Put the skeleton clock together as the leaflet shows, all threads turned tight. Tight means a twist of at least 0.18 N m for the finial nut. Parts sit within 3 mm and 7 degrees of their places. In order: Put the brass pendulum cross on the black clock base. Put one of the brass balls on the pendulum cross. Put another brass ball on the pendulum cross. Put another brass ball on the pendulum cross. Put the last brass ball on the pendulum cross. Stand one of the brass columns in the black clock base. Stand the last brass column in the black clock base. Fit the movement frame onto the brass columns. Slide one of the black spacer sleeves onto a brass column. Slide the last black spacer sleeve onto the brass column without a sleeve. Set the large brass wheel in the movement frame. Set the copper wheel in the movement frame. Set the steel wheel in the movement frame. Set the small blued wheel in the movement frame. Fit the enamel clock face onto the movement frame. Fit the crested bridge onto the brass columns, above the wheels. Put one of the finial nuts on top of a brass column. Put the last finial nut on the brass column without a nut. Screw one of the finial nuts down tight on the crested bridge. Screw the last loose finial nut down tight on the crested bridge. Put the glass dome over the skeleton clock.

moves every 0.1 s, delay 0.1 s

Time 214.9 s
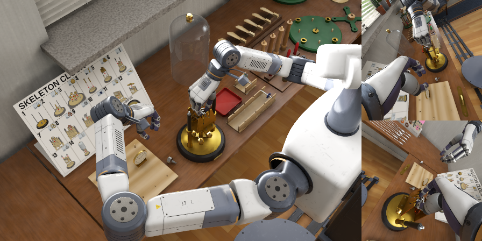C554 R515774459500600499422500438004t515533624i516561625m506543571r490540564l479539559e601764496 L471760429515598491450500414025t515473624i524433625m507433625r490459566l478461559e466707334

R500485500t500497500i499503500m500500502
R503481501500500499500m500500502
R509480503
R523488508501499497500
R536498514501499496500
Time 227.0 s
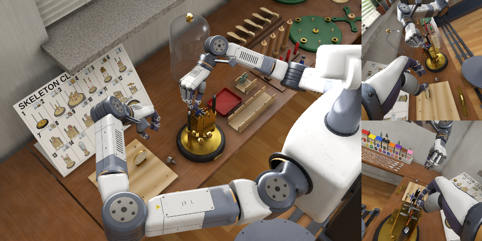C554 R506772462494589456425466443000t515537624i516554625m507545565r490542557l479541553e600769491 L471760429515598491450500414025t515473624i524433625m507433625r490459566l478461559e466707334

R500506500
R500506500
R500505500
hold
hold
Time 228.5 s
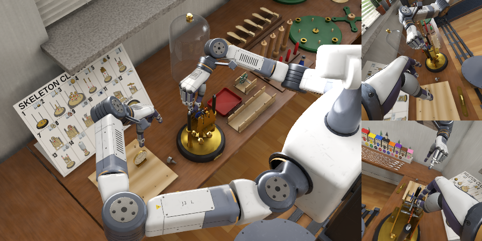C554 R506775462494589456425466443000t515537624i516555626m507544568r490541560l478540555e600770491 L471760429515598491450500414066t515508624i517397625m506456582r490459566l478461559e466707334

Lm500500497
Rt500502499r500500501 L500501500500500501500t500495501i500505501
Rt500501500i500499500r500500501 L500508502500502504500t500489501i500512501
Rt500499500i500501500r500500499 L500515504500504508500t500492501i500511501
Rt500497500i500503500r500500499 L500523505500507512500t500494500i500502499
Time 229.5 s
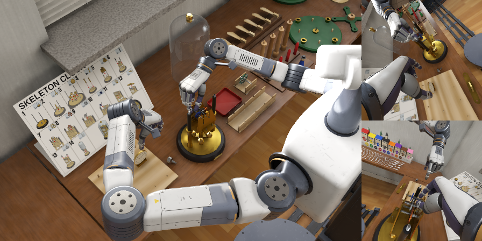C554 R506775462494589456425466443002t516535624i516559626m507544568r490541560l478540555e600770491 L470774432487599491440485421051t516498625i515408626m506456574r490460566l479461559e465709339

R501499500t499496501 L500534507500509518500t500501500i500499500m500500501r500500501l500500501e498501515
R501496501t499496501 L500534507500509518500i500497500m500500501r500500501l500500501
R501493502t499496501 L500533507501509518500m500500502
R501491502 L500533506501509518500i500499499
R500490502 L500533506500509518500t499500500
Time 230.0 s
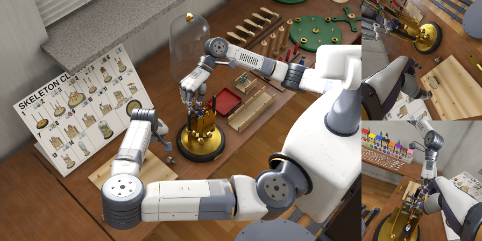C554 R506774462494589456425467443005t515532624i516559626m507544568r490541560l478540555e600770491 L469790436457590496436467430051t516499625i515408626m506457574r490460566l479461560e464709347

R500488502t500502500i500502500m500500502r500500502l500500502 L499532506500508517500
R500486503m500499504r500498503 L497530506500507514500
R501485503r500498503l500500503 L494528504501505511500
R503483505m500499503r500499503 L491522502501503507500
R505481507501500499500m500500502 L490515501e499505504
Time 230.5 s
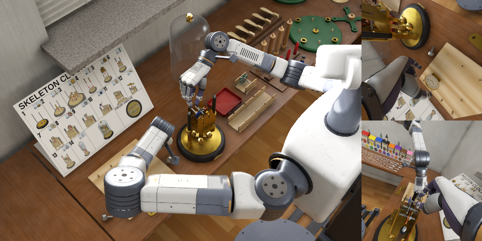C554 R506768464494589456425466443005t515533624i516561626m507543571r490540562l478540557e599767493 L467805439436577503438451438051t515499625i515408625m506457574r490460566l479461560e463715355

R512483515502501498500m500500502r500500502l501500501 L492507501
R521488522504502497500r500500502 L496504500
R530493529506504496500
R535495534508504495500r500501501l500499501
R537497536508504495500 L500500500
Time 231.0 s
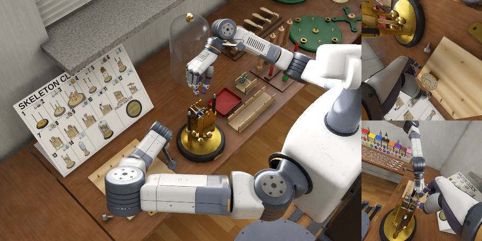C554 R514761472496592460423472443004t515533624i516561626m507543574r490539566l479540559e604763498 L464809439434575505439450438051t515499625i515408625m506457574r490460566l479461560e464717356

R537498537508504495500
R537499536508504495500
R537499536508504494500
R536498535508503494500
R534498534508503495500
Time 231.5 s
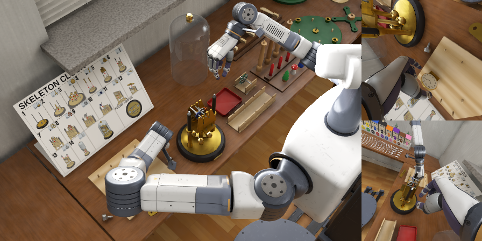C554 R533761490502596473417486446004t515533624i516561626m507543574r490540566l478539560e620758505 L464809439434575505439450438051t515499625i515408625m506457574r490460566l479461560e464717356

R529498530507503496500
R525499525505503496500
R518500518504502497500
R513500512503501498500
R507500507502501499500
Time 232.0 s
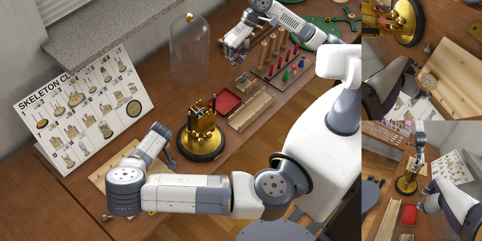C554 R547760504507598483414498450004t515533624i516561626m507543574r490540566l478539560e631753508 L464809439434575505439450438051t515499625i515408625m506457574r490460566l479461560e464717356

R504500504
R501500502
hold
hold
hold
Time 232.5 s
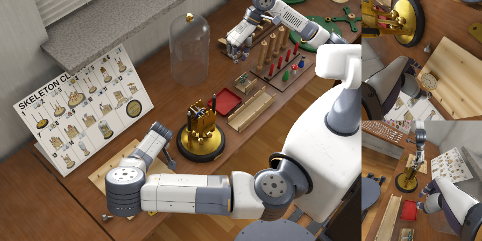C554 R549760506508599485413499451004t515533624i516561626m507543574r490540566l478539560e633752508 L464809439434575505439450438051t515499625i515408625m506457574r490460566l479461560e464717356

hold
L494506500499500500500
L488511501
R500500500 L485515501
L486513501
L490511500
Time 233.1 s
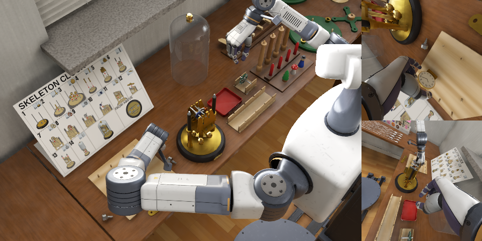C554 R549760506508599485413499451004t515533624i516561626m507543574r490540566l478539560e632752508 L460813439434575504439450439051t515499625i515408625m506457574r490460566l479461560e464718358

L492508500
L496505500
hold
hold
Lt500496500i499507501
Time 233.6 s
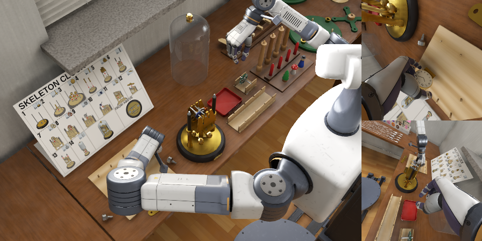C554 R549760506508599485413499451004t515533624i516561626m507543574r490540566l478539560e633752508 L457816439434575504439450439051t515499625i515408625m506457574r490460566l479461560e464720358

Lt500490500
Lt500490500i500506500
Lt500497500
Lt500498500i500497500
Li500503500
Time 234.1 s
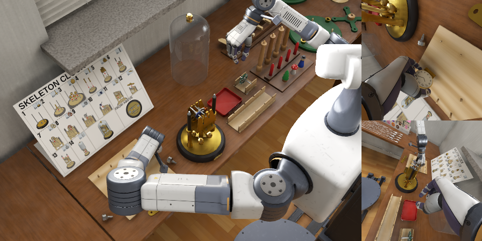C554 R549760506508599485413499451004t515533624i516561626m507543574r490540566l478539560e633752508 L457816439434575504439450439040t515491625i515414625m506457574r490460566l479461560e464720358

Lt501493499i501509500m500500497r500500498l500499498
Lt501488499i501515499r500500497l501500497
L500499500t501487499m500500497r500500497l501500497
L500496500t500485499i501515499m500500497r500500497l501499497
L500492500i501515499m500500497r500500497l501500498
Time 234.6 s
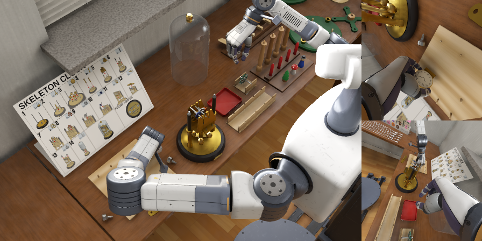C554 R549760506508599485413499451004t515533624i516561626m507543574r490540566l478539560e633752508 L457816439434575504439450439037t515489625i515416625m506456571r490460563l479461557e464720358

L500487501t500485498m500500497r500500497l500500498
L500485500m500500497r500500497l500500498
L500484500
L501486500m500500497r500499497l500499498
L500489501
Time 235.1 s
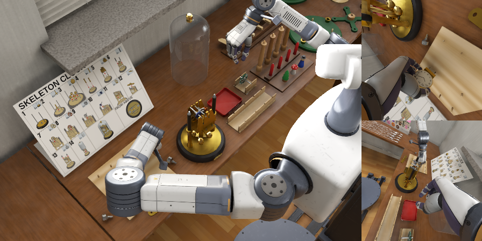C554 R549760506508599485413499451004t515533624i516561626m507543574r490540566l478539560e633752508 L457810439434575504439450439037t515488624i515416625m506456567r490460559l479460553e464717356

L500494500t501486499m500500497l500499498
hold
L500499500m500499498r499499499l500499499
hold
hold
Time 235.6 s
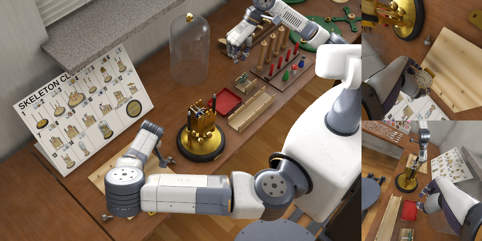C554 R549760506508599485413499451004t515533624i516561626m507543574r490540566l478539560e633752508 L457808439434575504439450439038t515488624i515416625m506456563r490458556l478458551e463716356

Lr500498499
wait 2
L512493494500501500500
L525485488e500490488
L537477483500502500500
L543474480500502500500
